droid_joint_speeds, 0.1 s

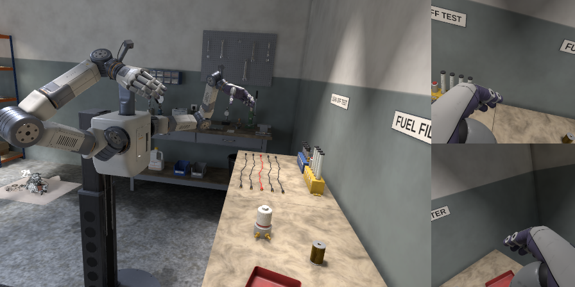R joints 41 115 31 127 96 -90 110, 326 -341 1450, 76 27 -59, 48 -85 23, 96, tips 15 -12 123, 21 106 124, 4 106 125, -13 107 122, -28 104 102. L joints 88 46 -32 104 70 -91 85, 568 196 1381, 33 -70 -64, -93 -37 -7, 96, tips 15 12 123, 21 -106 124, 4 -106 125, -13 -107 122, -28 -104 102. Torso joints 713. Base. Camera 637 -1206 1531, -13 96 -26, 99 15 7

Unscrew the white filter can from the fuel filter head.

[0.05, -0.01, 0.02, 0.00, 0.03, -0.04, -0.01, 0.00, 0.000, 0.000, 0.000, 0.000, 0.000, 0.000, 0.000, 0.000, 0.000, 0.000, 0.000, 0.000, 0.000, 0.000, 0.000, 0.01, 0.02, 0.02, 0.04, 0.02, -0.02, 0.03, 0.00, 0.000, 0.000, 0.000, 0.000, 0.000, 0.000, 0.000, 0.000, 0.000, 0.000, 0.000, 0.000, 0.000, 0.000, 0.000, 0.000, 0.265, 0.000, -0.01]
